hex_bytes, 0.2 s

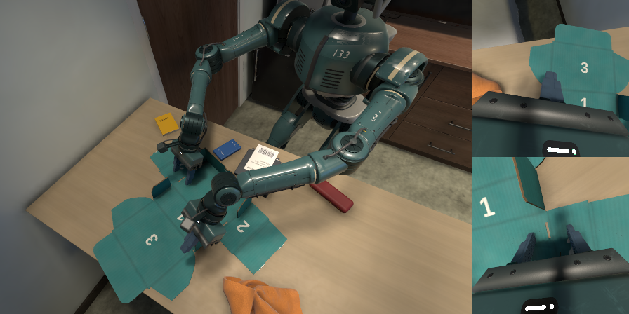R -193 717 446, -29 92 -26, -67 0 74, 62. L -135 646 183, -51 76 -40, -60 1 80, 0. Base. Camera 734, -1 81 59, 100 1 0

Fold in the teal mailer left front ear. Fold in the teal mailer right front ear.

8008008008008008006FD7F57F683B8018117F0FF8800800800
